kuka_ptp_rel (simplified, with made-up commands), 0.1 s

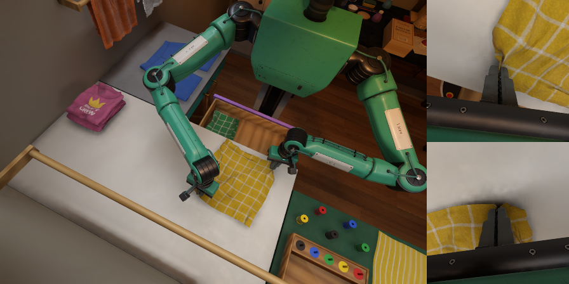R joints 73 27 -84 84 -108 84 64, 657 -116 813, 6 0 -100, -13 -99 -1, 2. L joints 66 40 -91 129 60 -86 104, 410 114 803, 9 -4 -100, 25 -97 6, 2. Torso joints 597. Base. Camera 896 -35 1664, -48 -14 -87, -42 90 9

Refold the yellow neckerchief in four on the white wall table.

R: PTP_REL {A1 0.24, A2 -0.51, A3 -0.28, A4 -0.95, A5 -0.37, A6 -0.36, A7 -2.02}
R: GRIP(0.0)
L: GRIP(5.4)
